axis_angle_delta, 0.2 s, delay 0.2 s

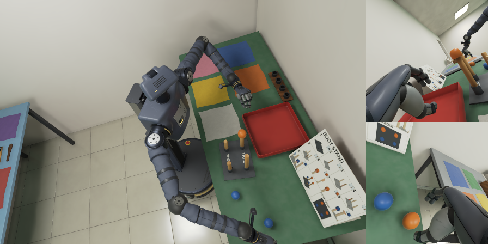R 677 -494 98, -1 0 -100, 100 -10 -1, 74, tips 15 2 124, 24 91 125, 7 91 125, -10 40 66, -22 40 59. L 444 242 156, 44 -64 -63, -48 43 -77, 44, tips 15 -17 124, 23 -76 125, 6 -77 125, -10 -40 66, -22 -39 59. Base. Camera 599 -632 1489, -33 43 -84, 93 31 -21

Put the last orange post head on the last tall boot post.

right position: 0.0 0.0 -1.9; rotation: -0.25 -0.52 -0.82 0.2; gripper: 7.5; thumb: 0.0 0.0 0.0; index: 0.0 0.0 0.0; middle: 0.0 0.0 0.0; ring: 0.0 0.0 -0.1; little: 0.0 0.0 -0.1
left position: 0.0 0.0 0.0; gripper: 4.4; thumb: 0.0 0.0 0.0; index: 0.0 0.0 0.0; middle: 0.0 0.0 0.0; ring: 0.0 0.0 0.0; little: 0.0 0.0 0.0
base: 0.0 0.0 0.0
